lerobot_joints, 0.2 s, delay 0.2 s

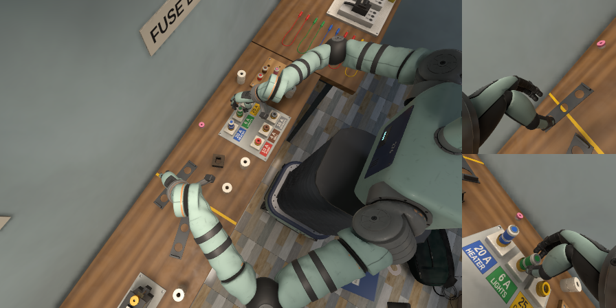R joints 67 28 -59 94 60 -95 93, 544 -1 75, 1 2 -100, 99 16 1, 26, tips 13 21 105, 18 60 105, 3 58 105. L joints 43 69 -25 95 85 -78 44, 570 374 149, 0 0 -100, -99 10 0, 45, tips 12 -11 104, 18 -69 105, 3 -68 105. Torso joints 249. Base. Camera 370 397 860, 14 -27 -95, -86 -51 2
{"right_j1.pos": 66.7, "right_j2.pos": 27.6, "right_j3.pos": -59.4, "right_j4.pos": 93.9, "right_j5.pos": 60.1, "right_j6.pos": -95.0, "right_j7.pos": 93.4, "right_grip.pos": 32, "right_thumb_x.pos": 12.7, "right_thumb_y.pos": 20.6, "right_thumb_z.pos": 104.7, "right_index_x.pos": 18.1, "right_index_y.pos": 59.9, "right_index_z.pos": 105.2, "right_middle_x.pos": 3.3, "right_middle_y.pos": 58.1, "right_middle_z.pos": 105.2, "left_j1.pos": 43.0, "left_j2.pos": 69.1, "left_j3.pos": -25.0, "left_j4.pos": 94.7, "left_j5.pos": 85.3, "left_j6.pos": -78.1, "left_j7.pos": 44.0, "left_grip.pos": 56, "left_thumb_x.pos": 12.3, "left_thumb_y.pos": -10.6, "left_thumb_z.pos": 104.5, "left_index_x.pos": 17.8, "left_index_y.pos": -68.7, "left_index_z.pos": 105.5, "left_middle_x.pos": 3.3, "left_middle_y.pos": -68.4, "left_middle_z.pos": 105.1, "t1.pos": 249.1, "forward.pos": 0.0, "left.pos": 0.0, "turn_left.pos": 0.0}

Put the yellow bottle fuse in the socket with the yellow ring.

{"right_j1.pos": 68.2, "right_j2.pos": 32.1, "right_j3.pos": -56.7, "right_j4.pos": 99.4, "right_j5.pos": 66.1, "right_j6.pos": -99.9, "right_j7.pos": 95.1, "right_grip.pos": 39, "right_thumb_x.pos": 12.8, "right_thumb_y.pos": 17.1, "right_thumb_z.pos": 104.6, "right_index_x.pos": 18.1, "right_index_y.pos": 60.6, "right_index_z.pos": 105.3, "right_middle_x.pos": 3.3, "right_middle_y.pos": 60.5, "right_middle_z.pos": 105.2, "left_j1.pos": 43.0, "left_j2.pos": 69.1, "left_j3.pos": -25.0, "left_j4.pos": 94.8, "left_j5.pos": 85.3, "left_j6.pos": -78.2, "left_j7.pos": 44.1, "left_grip.pos": 57, "left_thumb_x.pos": 12.4, "left_thumb_y.pos": -10.3, "left_thumb_z.pos": 104.5, "left_index_x.pos": 17.8, "left_index_y.pos": -68.9, "left_index_z.pos": 105.5, "left_middle_x.pos": 3.4, "left_middle_y.pos": -69.2, "left_middle_z.pos": 104.9, "t1.pos": 249.3, "forward.pos": 0.0, "left.pos": -0.1, "turn_left.pos": 0.0}
